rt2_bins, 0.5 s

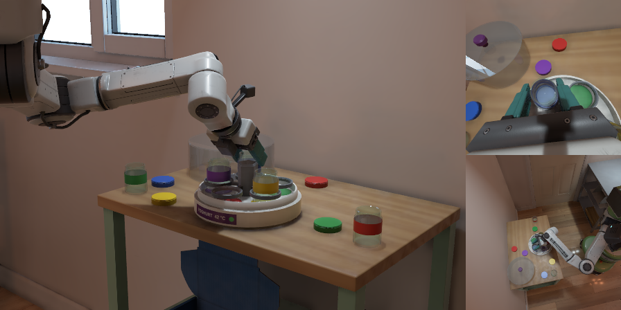R 901 -48 104, 72 6 -69, 9 -100 0, 51. Camera -212 -854 469, 77 59 -25, 61 -79 0

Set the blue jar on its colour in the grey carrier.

0 128 128 124 128 128 128 77
